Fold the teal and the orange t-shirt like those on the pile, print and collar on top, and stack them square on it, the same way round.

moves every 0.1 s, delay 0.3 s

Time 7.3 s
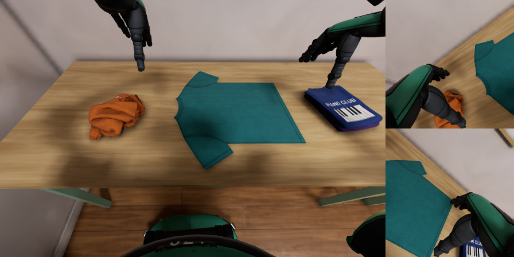C554 R580551335499600500492499600096t515488623i521606624m504606625r487607622l472604602e627525242 L469543338500600500508500400096t515512623i521394624m504394625r487393622l472396602e399524279

hold
B499498500
B498492499
B496485498
B493477496
L504499499 B491470495
B489464494
B488460494
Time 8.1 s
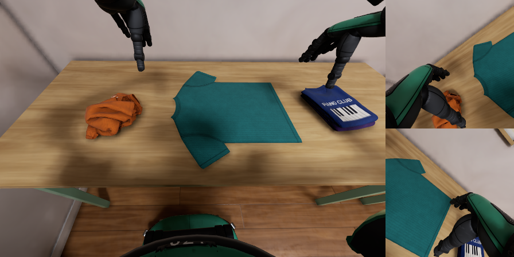C554 R580551335500600500492500600096t515488623i521606624m504606625r487607622l472604602e627525242 L470543338500600500508500400096t515512623i521394624m504394625r487393622l472396602e398524279

B487456493
B486453493
B486451493
B486451493
B486452492
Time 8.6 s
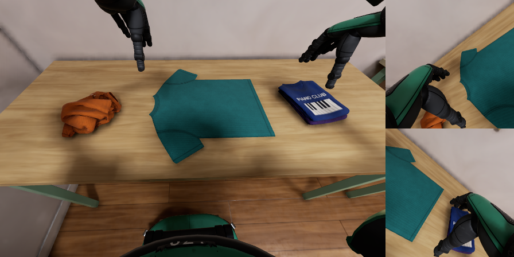C554 R580551335500600500492500600096t515488623i521606624m504606625r487607622l472604602e625525242 L470543338500600500508500400096t515512623i521394624m504394625r487393622l472396602e396524279

B486455493
B487458494
B489462494
B491468494
B492475496
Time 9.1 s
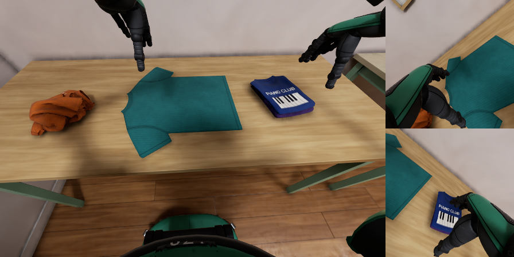C554 R580551335499600500492499600096t515488623i521606624m504606625r487607622l472604602e625525242 L469543338500600500508500400096t515512623i521394624m504394625r487393622l472396602e396524279

B494482497
B497489498
hold
hold
hold
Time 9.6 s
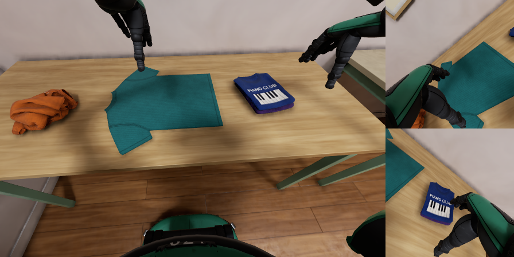C554 R580551335499600501492499600096t515488623i521606624m504606625r487607622l472604602e626525242 L469543338499600501508501400096t515512623i521394624m504394625r487393622l472396602e397524279

hold
hold
hold
hold
hold
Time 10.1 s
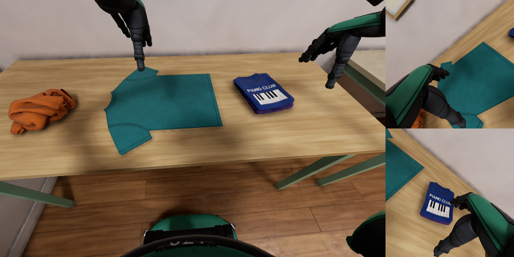C554 R580551335499600500492500600096t515488623i521606624m504606625r487607622l472604602e628525242 L469543338500600500508500400096t515512623i521394624m504394625r487393622l472396602e399524279

hold
R500501500
R501504500500501501500
R501510501499503502500e499510502
R499517503498504503500e500506501
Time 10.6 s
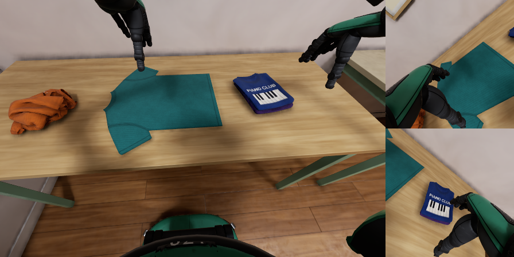C554 R580551335499600500492500600096t515488623i521606624m504606625r487607622l472604602e627525242 L469543338500600500508500400096t515512623i521394624m504394625r487393622l472396602e399524279

R497524504498505503500e499515505 Le500502500
R492530505497505504500e498525510
R486532507497505504500e496527514
R478534508497504504500e493528519
R469537507496502503500e490528524
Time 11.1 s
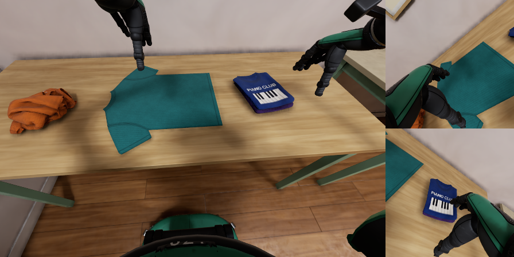C554 R579560336495600497499503600096t515488623i521606624m504606625r487607622l472604602e627530243 L469543338500600500508501400096t515512623i521394624m504394625r487393622l472396602e399524279

R461534508497501502500e487527527
R454532507e484525529
R450528505500498499500e482520530
R448523503501497498500e480515531
R448519501502496497500e479511531
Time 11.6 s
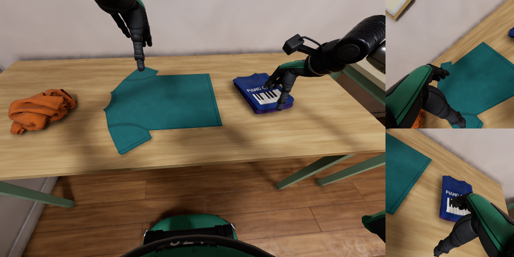C554 R562579340489599491503509600096t515488623i521606624m504606625r487607622l472604602e623546254 L469543338500600500508500400096t515512623i521394624m504394625r487393622l472396602e399524279

R451515499503495496500e479506530
R457511498504495496500e481503526
R463508498504496496500e482501522
R470506497504496497500e485499518
R479504497503497498500e489498513
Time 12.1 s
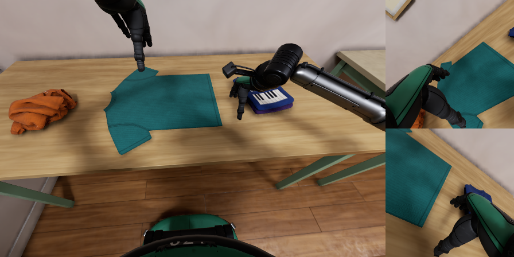C554 R536590341495600494497506600096t515488623i521606624m504606625r487607622l472604602e612553271 L469543338500600500508500400096t515512623i521394624m504394625r487393622l472396602e399524279

R487502497502498499500e493499508
R494500499e497499503
hold
R501500500500500500500
hold
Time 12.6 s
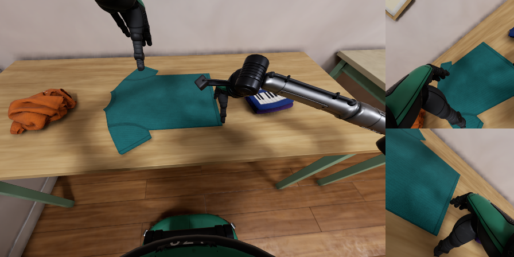C554 R524592340500600500491500600096t515488623i521606624m504606625r487607622l472604602e604553280 L469543338500600501508501400096t515512623i521394624m504394625r487393622l472396602e399524279

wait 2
R500501499t500503501i500497501m500497500r500497500l500498501 L496504496t500497501i500503501m500503500r500503500l500502501
R500502499t500508501i500492501m500491500r500491500l500494503 L491508492t500492501i500508501m500509500r500509500l500506503
R499502500t500512501i500489501m500488500r500488500l500492504 L487511489t500488501i500511501m500512500r500512500l500508504
R499503500t500512500i500488500m500488500r500488500 L486514488t500488500i500512500m500512500r500512500
R500504500t500511500i500489500m500488500r500488500l501495502 L485517487t500489500i500511500m500512500r500512500l500504502
